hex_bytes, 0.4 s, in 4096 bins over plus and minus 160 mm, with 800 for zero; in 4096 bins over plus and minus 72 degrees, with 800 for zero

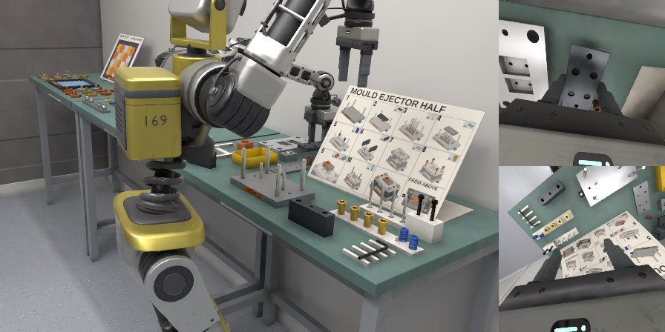R 252 162 1168, 0 100 0, -32 0 95, 80. L 246 437 1575, 0 100 0, 50 0 -87, 58. Base. Camera 488, 1 32 95, 100 -4 0

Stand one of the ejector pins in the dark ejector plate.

644510BC680280593C7BE4888D95687FB7FB89294C800800800
